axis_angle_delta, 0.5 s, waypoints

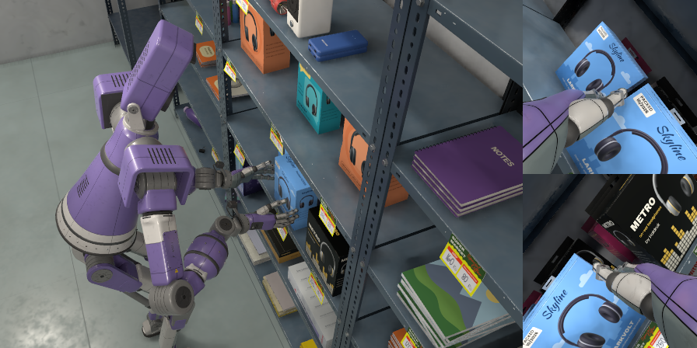R 432 -152 127, 63 75 -18, 73 -66 -21, 33, tips 68 88 87, 32 131 108, 5 140 114, -21 132 109. L 458 -67 124, 66 -72 -19, -70 -69 20, 33, tips 69 -88 86, 32 -131 109, 6 -140 115, -21 -132 110. Base. Camera -59 -1254 1467, 27 65 -71, 92 -38 0

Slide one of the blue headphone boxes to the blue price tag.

right position: 2.1 1.1 0.1; rotation: 0.31 0.04 0.95 2.3; gripper: 3.3; thumb: 0.0 0.0 0.0; index: 0.0 0.0 0.0; middle: 0.0 0.0 0.0; ring: 0.0 -0.1 0.0
left position: -0.1 -2.1 0.4; rotation: -0.38 0.17 -0.91 1.3; gripper: 3.3; thumb: 0.0 0.0 0.0; index: 0.0 0.0 0.0; middle: 0.0 0.0 0.0; ring: 0.0 0.0 0.0
